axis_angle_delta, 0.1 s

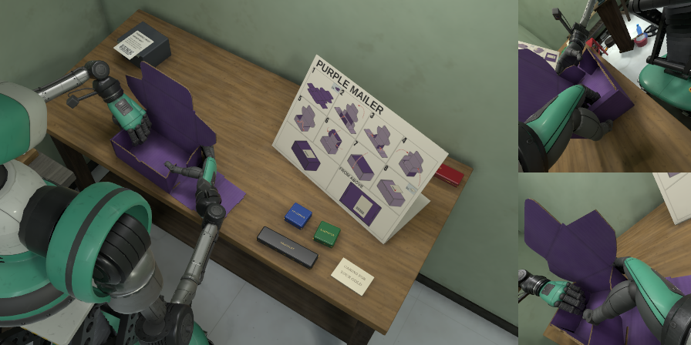R 456 -62 868, 22 97 -11, 97 -22 -1, 96, tips 26 -5 123, 20 105 122, 4 109 122, -12 110 120, -29 108 100. L 470 114 825, 0 1 -100, 32 95 1, 14, tips 15 -33 123, 20 -62 124, 4 -61 123, -12 -59 120, -27 -62 109. Base. Camera -241 -602 2103, 50 22 -84, 41 -91 0

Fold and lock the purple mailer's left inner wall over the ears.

right position: -0.3 -0.2 -0.3; rotation: -0.40 -0.91 -0.05 0.8; gripper: 7.9; thumb: -0.9 1.3 0.3; index: 0.0 -0.8 0.4; middle: 0.0 -0.6 0.2; ring: 0.0 -0.4 0.1; little: 0.1 -0.3 0.2
left position: 0.0 0.0 0.0; gripper: 1.3; thumb: 0.0 0.0 0.0; index: 0.0 0.0 0.0; middle: 0.0 -0.1 0.1; ring: 0.0 -0.3 0.0; little: -0.1 -0.2 0.0
base: 0.0 0.0 0.0
